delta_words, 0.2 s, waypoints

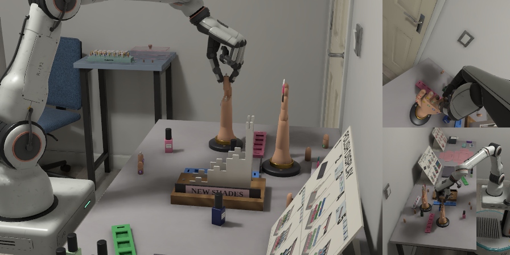R 106 394 1592, 0 100 1, 100 0 -8, 3, tips 22 48 176, 23 82 178, 10 63 89, -14 60 79, -31 60 72. Base. Camera 627, 0 33 94, 100 1 0

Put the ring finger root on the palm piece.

R down 12 near 2 close 3t501509498i502492498m500500500r500500500l501500500 B500500500
